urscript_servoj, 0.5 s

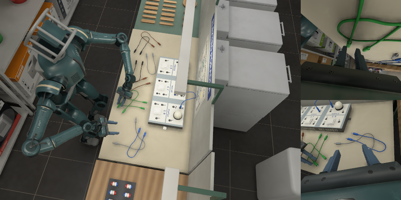R joints 100 92 -123 137 -146 31 51, 420 -279 167, 74 30 -61, 38 -93 -1, 60. L joints 69 27 -99 91 -66 45 110, 379 -41 32, -27 -66 -70, 92 -39 2, 23. Torso joints 409. Base. Camera 683 -779 1572, -5 47 -88, 99 17 3
servoj([1.7529, 1.6141, -2.1400, 2.3911, -2.5523, 0.5483, 0.8866]) # right
rq_move(116) # right
servoj([1.1978, 0.4770, -1.7328, 1.5895, -1.1547, 0.7796, 1.9281]) # left
rq_move(202) # left
set_torso([0.409])
set_base([0.000, 0.000, 0.0000])

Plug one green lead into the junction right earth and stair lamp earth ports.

servoj([1.7536, 1.6130, -2.1400, 2.3911, -2.5521, 0.5495, 0.8877]) # right
servoj([1.1898, 0.4904, -1.7436, 1.6092, -1.1681, 0.7646, 1.9304]) # left
